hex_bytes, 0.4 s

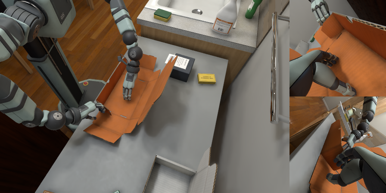R -215 725 368, 37 93 7, 55 -28 79, 30, tips 12 18 104, 18 61 105, 4 60 105, -11 61 102. L -81 758 517, 0 100 -1, 28 1 96, 78, tips 13 7 104, 18 -85 105, 4 -83 106, -10 -85 103. Base. Camera 773, 0 84 54, 100 0 0

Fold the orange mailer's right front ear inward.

8569E079695F9F78EE9D38008008008008008008008008008008008007FE80580080080080000A8008008008008008007FD7F4802800800800800800800
